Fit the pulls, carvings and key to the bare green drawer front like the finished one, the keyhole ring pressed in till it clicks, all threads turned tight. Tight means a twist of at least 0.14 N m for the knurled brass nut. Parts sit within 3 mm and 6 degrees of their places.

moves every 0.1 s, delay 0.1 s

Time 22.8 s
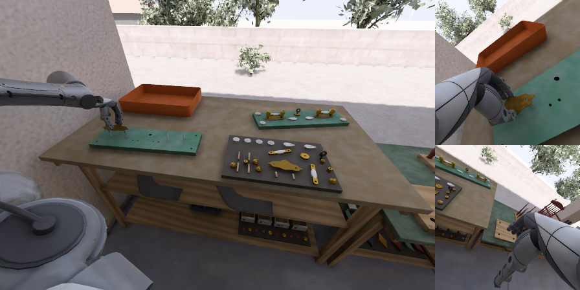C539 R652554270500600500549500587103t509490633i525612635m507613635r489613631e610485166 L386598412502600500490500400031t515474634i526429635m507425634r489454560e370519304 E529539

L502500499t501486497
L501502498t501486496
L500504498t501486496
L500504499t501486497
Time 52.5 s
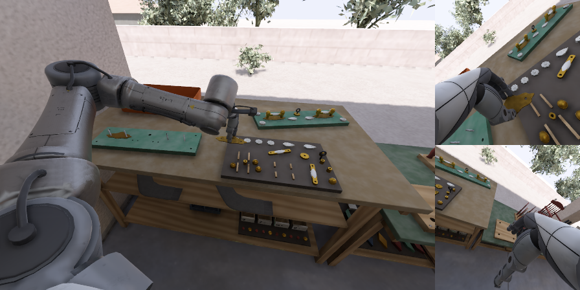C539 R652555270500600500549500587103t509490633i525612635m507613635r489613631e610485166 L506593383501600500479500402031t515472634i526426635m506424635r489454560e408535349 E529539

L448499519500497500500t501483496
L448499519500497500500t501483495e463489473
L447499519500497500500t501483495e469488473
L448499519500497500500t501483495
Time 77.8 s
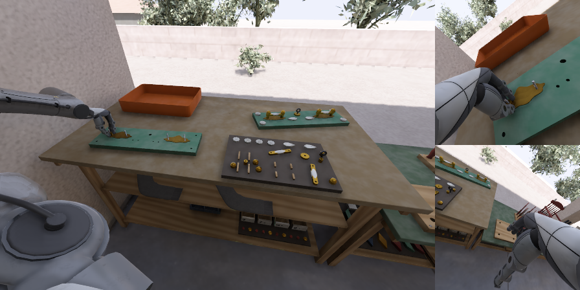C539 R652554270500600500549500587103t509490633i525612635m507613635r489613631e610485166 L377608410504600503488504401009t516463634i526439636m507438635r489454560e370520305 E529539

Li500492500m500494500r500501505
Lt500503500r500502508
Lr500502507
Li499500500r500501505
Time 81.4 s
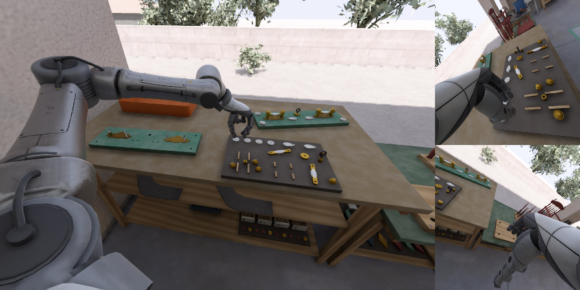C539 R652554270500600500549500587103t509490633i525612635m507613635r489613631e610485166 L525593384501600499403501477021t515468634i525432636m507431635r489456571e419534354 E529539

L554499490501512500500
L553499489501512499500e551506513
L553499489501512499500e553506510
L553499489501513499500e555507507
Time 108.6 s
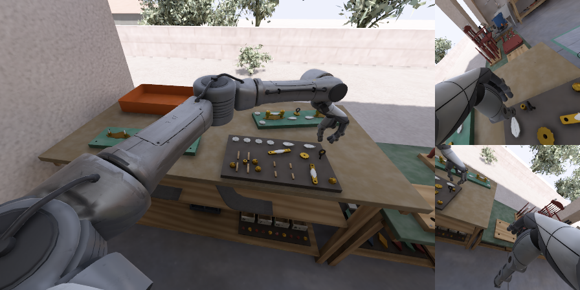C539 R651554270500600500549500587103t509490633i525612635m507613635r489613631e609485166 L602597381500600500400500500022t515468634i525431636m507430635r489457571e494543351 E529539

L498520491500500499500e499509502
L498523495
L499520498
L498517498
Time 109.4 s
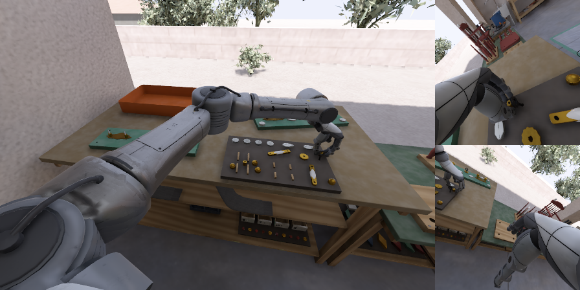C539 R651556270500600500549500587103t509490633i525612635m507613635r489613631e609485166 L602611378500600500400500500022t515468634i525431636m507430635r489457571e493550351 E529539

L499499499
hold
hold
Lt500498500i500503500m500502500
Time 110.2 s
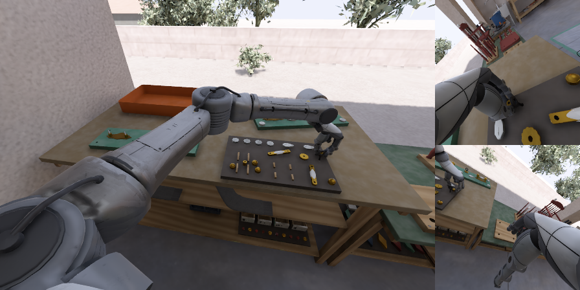C539 R651556270500600500549500587103t509490633i525612635m507613635r489613631e609485166 L602611378500600500400500500011t516463634i526437636m507436635r489457571e493550351 E529539

Lt501496500i500506500m500505500
Lt500501500i500502499m500505500
Lt500498499i500503498m500501499
Lt501492498i499504499m500502499r500500499
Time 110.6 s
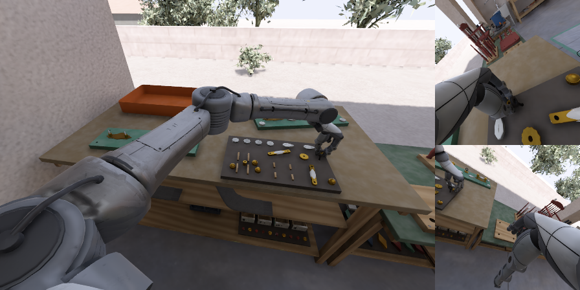C539 R651556270500600500549500587103t509490633i525612635m507613635r489613631e609485166 L602611378500600500400500500007t516464635i526441635m507440636r489457571e493550351 E529539

Lt502487496i499506499m500503498r500500497
Lt501488496
Lt501489497i498507498m500505498r500500497
Lt501490497i498507497r500500497
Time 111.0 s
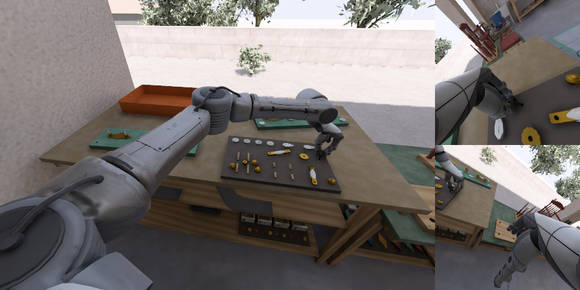C539 R651556270500600500549500587103t509490633i525612635m507613635r489613631e609485166 L602611378500600500400500500005t517461634i526441636m507440635r489457568e493550351 E529539

Lt501490497r500500497
Lt501489497r500500497
L498497499
L498493499t501489497r500499497
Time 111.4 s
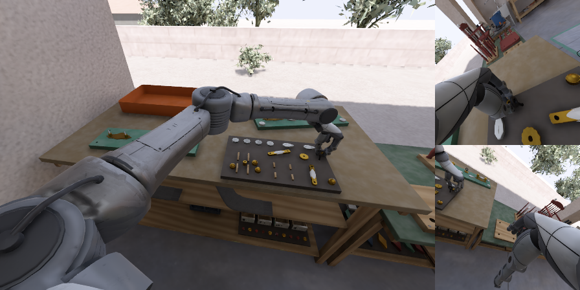C539 R651556270500600500549500587103t509490633i525612635m507613635r489613631e609485166 L602610378500600500400500500005t517461634i526441636m507440635r489457565e493550351 E529539

L499487500
L499483499
L499483499t501489497r500499498
L498485499
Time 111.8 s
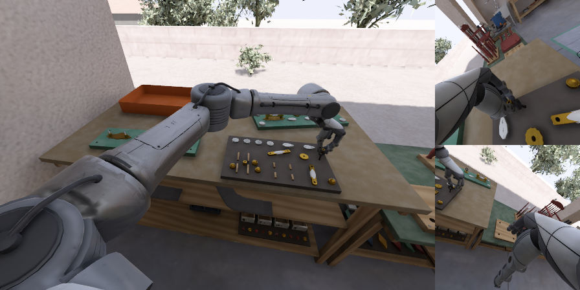C539 R651556270500600500549500587103t509490633i525612635m507613635r489613631e609485166 L602605378500600500400500500005t517461634i526441636m507440635r489455562e493547352 E529539

L498490500
L498495500t501489497r500498499
L499498499
hold
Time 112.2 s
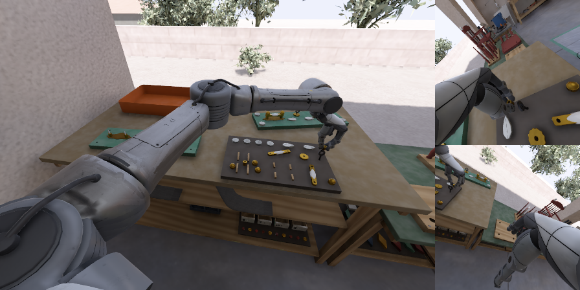C539 R651556270500600500549500587103t509490633i525612635m507613635r489613631e609485166 L602602378500600500400500500005t517461635i526441636m507440635r489453560e493546352 E529539

hold
hold
L498493500
L496486500e500490499
L485480501
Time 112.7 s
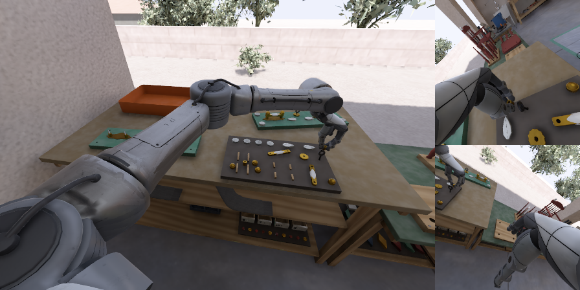C539 R651555270500600500549500587103t509490633i525612635m507613635r489613631e609485166 L601600378500600500400500500005t517461635i526441636m507440635r489453560e492544352 E529539

L471477504
L457482507t502488496m499505497
L448491508499499500500
L444497508e447495512
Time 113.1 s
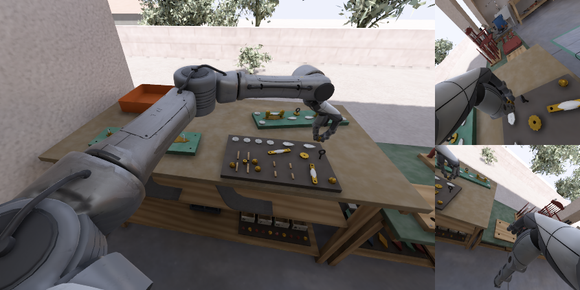C539 R651554270500600500549500587103t509490633i525612635m507613635r489613631e609485166 L588592380501600501400501499004t517461635i526441636m507440635r489453560e475538358 E529539

L444498508t502488496
L445499508499500500500
L444500508
L444500508499499500500e451499500
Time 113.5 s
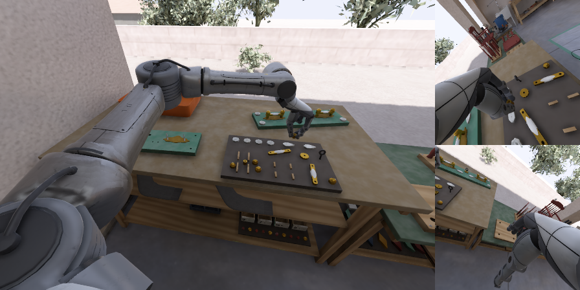C539 R652555270500600500549500587103t509490633i525612635m507613635r489613631e609485166 L565592384501600500400501498004t517461634i526441636m507440635r489453560e452537360 E529539

L444500508e453497497
L444499508e453498494
L444500508499500500500e455499492
L444500508e457499490
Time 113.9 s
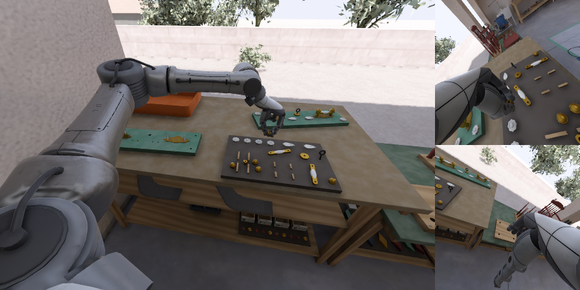C539 R652555270500600500549500587103t509490633i525612635m507613635r489613631e610485166 L542592387502600500400502498004t517461634i526441636m507440635r489453560e431536358 E529539

L445500508498500500500e459499488
L445499508
L444500508499499500500
L445499508
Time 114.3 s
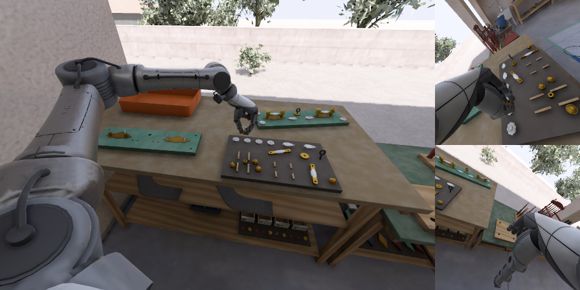C539 R652554270500600500549500587103t509490633i525612635m507613635r489613631e610485166 L519592391503600499400503497004t517461634i526441636m507440635r489453560e413535351 E529539

L445499508
L445499508e470494482
L445500508499500500500
L445499508499499500500
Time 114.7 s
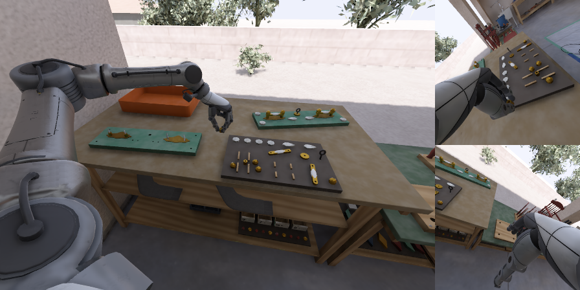C539 R652555270500600500549500587103t509490633i525612635m507613635r489613631e610485166 L496592395503600499400503496004t517461634i526441636m507440635r489453560e399533343 E529539

L446499508
L446499508
L446500507
L447500507499500500500
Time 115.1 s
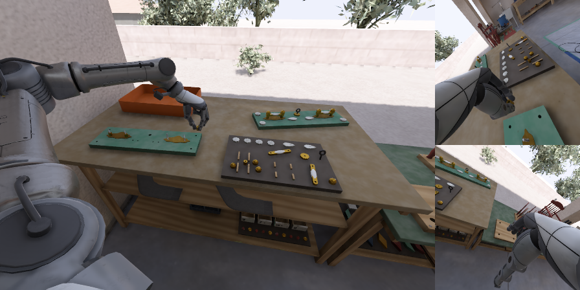C539 R652555270500600500549500587103t509490633i525612635m507613635r489613631e610485166 L473592398503600498400503495004t517461634i526441636m507440635r489453560e388531334 E529539

L447500508499499500500t501488496i498508497m500505498
L449502508e490495488
L454505506e493497492
L467509504e497500497
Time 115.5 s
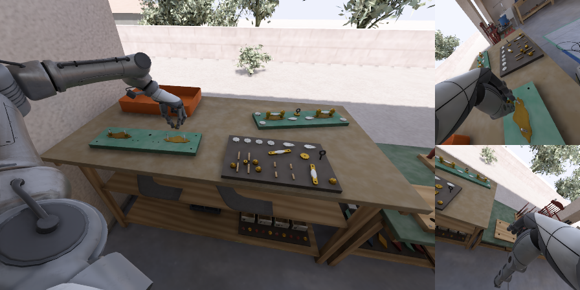C539 R652555270500600500549500587103t509490633i525612635m507613635r489613631e610485166 L450593402504600497400504494004t517461634i527441636m507440635r489453560e383530329 E529539

L483513502
L493512500
L499508499
L500504499
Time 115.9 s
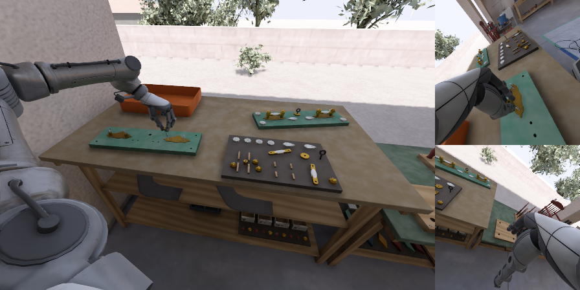C539 R652554270500600500549500587103t509490633i525612635m507613635r489613631e610485166 L443598403504600497400504495004t517461634i527441636m507440635r489453560e383530328 E529539

hold
hold
hold
L501499499
hold
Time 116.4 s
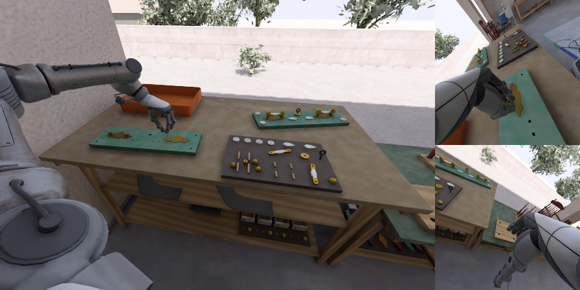C539 R652554270500600500549500587103t509490633i525612635m507613635r489613631e610485166 L443599403503600497400503495004t517461634i527441636m507440635r489453560e383531329 E529539

L502499498
L503499498
hold
hold
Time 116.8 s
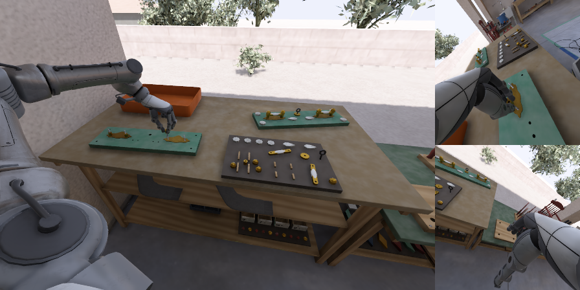C539 R652554270500600500549500587103t509490633i525612635m507613635r489613631e610485166 L444599403503600497400503494004t517461634i527441636m507440635r489453560e383531329 E529539

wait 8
L499500499
hold
L500501498
L500502498
L500504499
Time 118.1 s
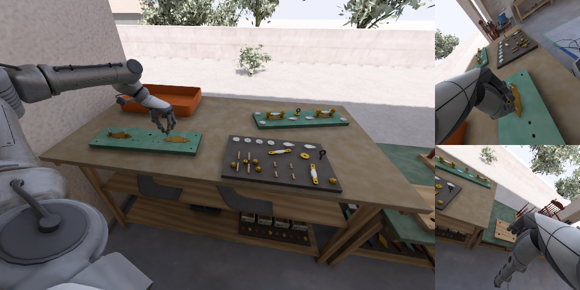C539 R652554270500600500549500587103t509490633i525612635m507613635r489613631e610485166 L444600403503600497400503494004t517461634i527441636m507440635r489453560e383531329 E529539

L500505499
L500505499
L500504499
L500504499
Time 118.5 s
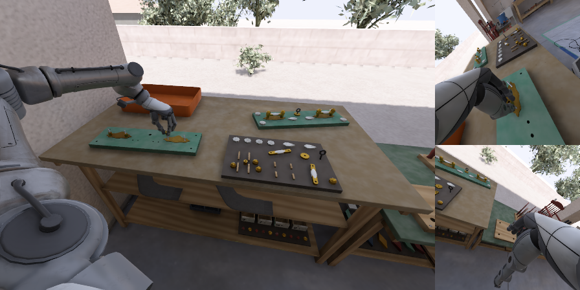C539 R652554270500600500549500587103t509490633i525612635m507613635r489613631e610485166 L444602403503600497400503495004t517461634i527441636m507440635r489453560e383532329 E529539

L500504499
L500504499
L500504499
L500505499
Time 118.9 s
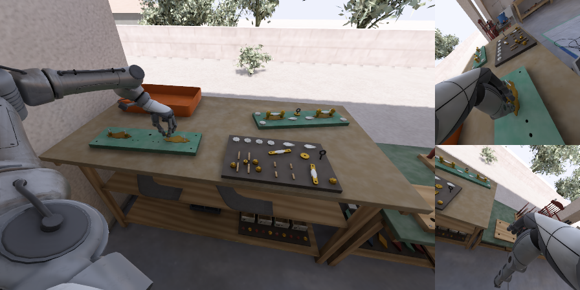C539 R652554270500600500549500587103t509490633i525612635m507613635r489613631e610485166 L444605403503600497400503494004t517461634i527441636m507440635r489453560e383532330 E529539

L500505499
L500504499
L500504499
L500504499
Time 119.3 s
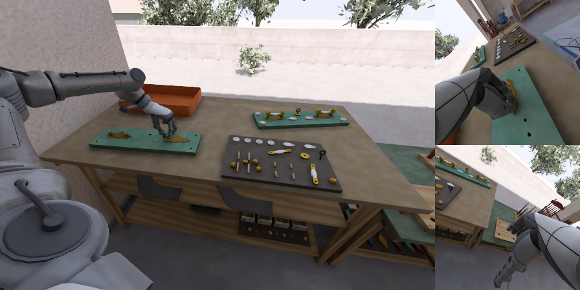C539 R652554270500600500549500587103t509490633i525612635m507613635r489613631e610485166 L444607403503600497400503495004t517461634i527441636m507440635r489453560e384533330 E529539

hold
hold
Lt501490497i498507498m500504499
Lt500496499i499503499m500501499
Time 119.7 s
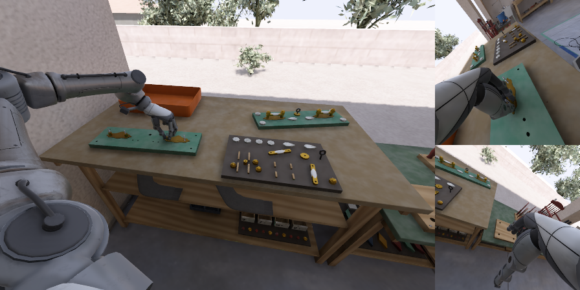C539 R652554270500600500549500587103t509490633i525612635m507613635r489613631e610485166 L444608403503600497400503494004t517461634i527441636m507440635r489453560e384534330 E529539

Lt500501500i500499500m500500499
Lm500499500
Li500499500
Lt500501500i500499500m500499500
